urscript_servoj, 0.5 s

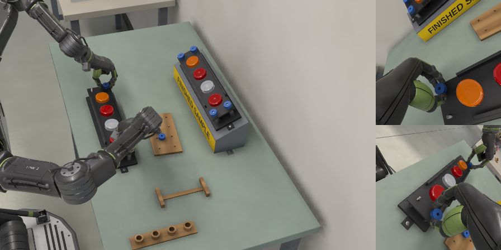R joints 114 44 -109 85 141 -76 -71, 465 -166 73, -1 -1 -100, -25 97 -1, 16, tips 14 31 124, 23 61 124, 6 64 124, -9 41 57, -22 41 52. L joints 134 42 -124 120 79 -66 84, 469 165 72, -1 0 -100, -100 -10 1, 16, tips 14 -31 124, 25 -63 125, 6 -62 125, -9 -41 57, -21 -40 52. Torso joints 301. Base. Camera 211 -1257 1261, 28 66 -70, 94 -35 5
servoj([1.9832, 0.7752, -1.9091, 1.4902, 2.4674, -1.3220, -1.2440]) # right
rq_move(211) # right
set_thumb([0.014, 0.031, 0.124]) # right
set_index([0.023, 0.061, 0.124]) # right
set_middle([0.006, 0.064, 0.124]) # right
set_ring([-0.009, 0.041, 0.057]) # right
set_little([-0.022, 0.041, 0.052]) # right
servoj([2.3412, 0.7267, -2.1695, 2.0999, 1.3773, -1.1437, 1.4692]) # left
rq_move(212) # left
set_thumb([0.014, -0.031, 0.124]) # left
set_index([0.025, -0.063, 0.125]) # left
set_middle([0.006, -0.062, 0.125]) # left
set_ring([-0.009, -0.041, 0.057]) # left
set_little([-0.021, -0.040, 0.052]) # left
set_torso([0.301])
set_base([0.000, 0.000, 0.0000])

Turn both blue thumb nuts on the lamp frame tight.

servoj([2.3270, 0.8916, -2.2502, 1.9021, 2.0812, -0.7533, -0.1572]) # right
rq_move(251) # right
set_thumb([0.018, 0.056, 0.114]) # right
set_index([0.022, 0.051, 0.121]) # right
set_middle([0.006, 0.052, 0.120]) # right
set_ring([-0.010, 0.042, 0.056]) # right
set_little([-0.021, 0.042, 0.051]) # right
servoj([2.1250, 0.9626, -1.9598, 1.9512, 1.7610, -0.8973, 0.2117]) # left
rq_move(252) # left
set_thumb([0.018, -0.057, 0.114]) # left
set_index([0.022, -0.048, 0.120]) # left
set_middle([0.006, -0.048, 0.119]) # left
set_ring([-0.010, -0.043, 0.056]) # left
set_little([-0.021, -0.041, 0.051]) # left
